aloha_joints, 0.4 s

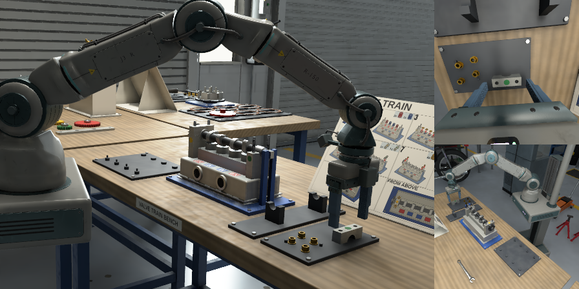R joints 25 57 8 65 -7 59 -125, 675 -229 876, 0 1 -100, 95 32 0, 84. Torso joints 528. Base. Camera 49 -1123 1244, 34 92 -21, 94 -34 4
[0.428, 1.002, 0.138, 1.129, -0.129, 1.021, -2.187, 0.77, 0.528, 0.000, 0.000, 0.000]

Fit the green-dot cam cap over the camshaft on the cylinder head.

[0.423, 1.035, 0.130, 1.130, -0.136, 0.990, -2.173, 0.77, 0.528, 0.000, 0.000, 0.000]
